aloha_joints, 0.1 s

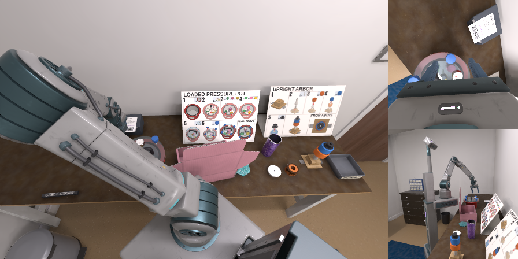R joints -37 31 -46 121 43 26 113, 552 -24 215, 26 -9 -96, 44 -87 20, 75. Torso joints 591. Base. Head -47 50. Camera -7 95 820, 43 -47 -77, -73 -68 1
[-0.651, 0.548, -0.811, 2.105, 0.748, 0.461, 1.979, 0.68, 0.591, 0.000, 0.000, 0.000, -0.819, 0.873]

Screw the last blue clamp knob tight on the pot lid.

[-0.702, 0.423, -0.769, 2.242, 0.639, 0.177, 1.714, 0.73, 0.591, 0.000, 0.000, 0.000, -0.820, 0.873]
